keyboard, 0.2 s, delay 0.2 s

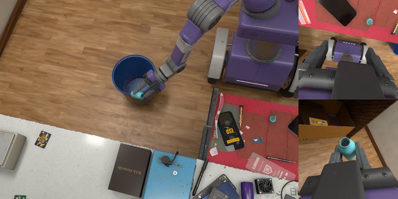R -156 1159 454, -78 42 -46, -60 -69 40, 34. L 464 894 322, 0 100 0, -97 0 24, 94. Camera 1762, -9 93 35, 100 9 0

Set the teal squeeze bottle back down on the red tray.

R> d25 r27 s29 k4 e1 l5 x2
